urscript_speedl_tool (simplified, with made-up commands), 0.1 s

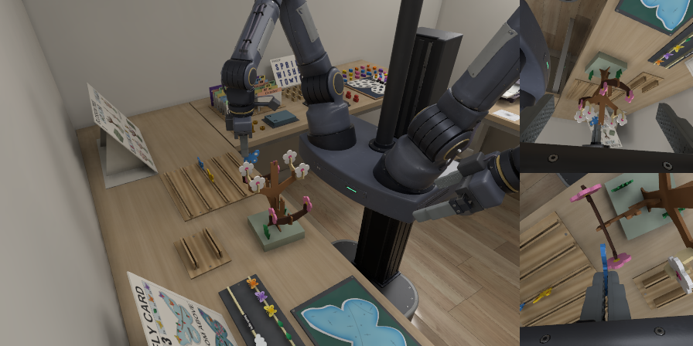R -63 501 811, 0 100 1, 6 1 -100, 3. L 310 417 486, -52 73 44, -64 0 -77, 110. Base. Camera 731, -2 58 81, 100 4 0

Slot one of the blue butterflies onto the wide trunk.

right: speedl(in_tool([0.089, 0.114, 0.002, -0.03, 0.01, -0.70]), a=5)
right: rq_move(255)
left: speedl(in_tool([0.000, 0.000, 0.000, 0.00, 0.00, 0.00]), a=5)
left: rq_move(0)
set_base([0.000, 0.000, 0.00])
